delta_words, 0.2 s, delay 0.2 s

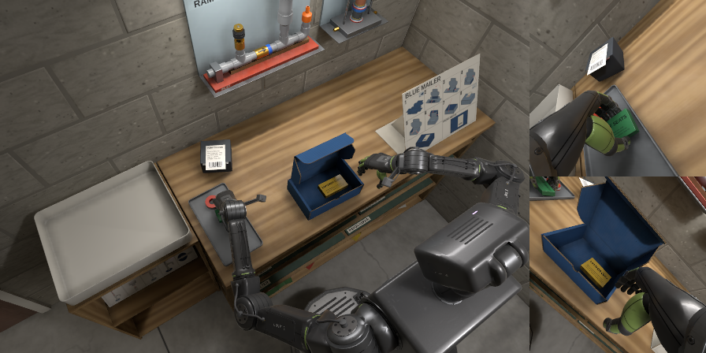R 380 1070 632, 4 100 -4, -67 6 74, 62, tips 15 8 124, 21 85 125, 4 85 125, -13 86 122, -27 88 109. L -119 1177 561, 1 100 0, 42 -1 -91, 45, tips 16 -17 124, 21 -77 125, 4 -77 125, -12 -77 122, -27 -74 109. Base. Camera 1990, 0 86 51, 100 0 0

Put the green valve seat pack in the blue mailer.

R right 0 tipaway 0t500500500i500500500m500500500r500500500l500500500 L right 7 up 67 near 9 close 15t500486498i500508499m500504499r500503499l500500500 B500500500
